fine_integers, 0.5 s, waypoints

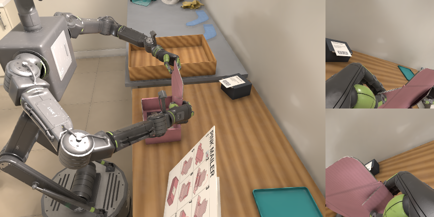R 561 -65 947, -8 94 -34, 100 6 -7, 18, tips 15 24 124, 21 56 124, 4 58 125, -12 81 122, -28 59 110. L 539 161 970, 2 -94 -33, -100 -2 0, 0, tips 15 -41 124, 19 -53 126, 4 -54 125, -13 -52 122, -27 -50 109. Base. Camera 510 -961 1639, -2 78 -62, 100 0 -3
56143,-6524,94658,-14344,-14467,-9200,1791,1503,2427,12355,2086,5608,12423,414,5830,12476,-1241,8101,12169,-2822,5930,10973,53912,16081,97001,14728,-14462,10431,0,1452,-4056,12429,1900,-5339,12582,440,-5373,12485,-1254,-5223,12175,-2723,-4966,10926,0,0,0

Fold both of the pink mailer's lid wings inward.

56278,-6187,94755,-14210,-14765,-9565,29,1778,5885,11116,1941,3006,11242,490,4406,11974,-1241,7174,12095,-2763,5594,10831,53906,16064,96982,14650,-14436,10339,0,1724,-5965,11636,1939,-3945,12010,453,-5147,12376,-1199,-5056,12118,-2714,-4962,10926,9,30,-7
